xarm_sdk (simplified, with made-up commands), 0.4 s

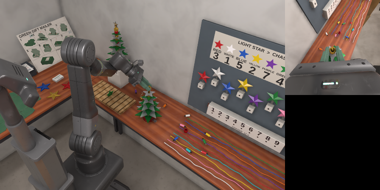R 494 -80 253, 25 -66 -70, -93 -36 0, 22. Base. Camera -365 -581 1112, 62 39 -68, 53 -85 0
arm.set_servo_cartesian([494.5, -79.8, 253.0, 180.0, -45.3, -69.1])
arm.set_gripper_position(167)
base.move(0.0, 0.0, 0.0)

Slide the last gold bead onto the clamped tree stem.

arm.set_servo_cartesian([494.4, -79.9, 230.0, 180.0, -45.2, -69.1])
arm.set_gripper_position(0)
base.move(0.1, 0.1, 0.0)
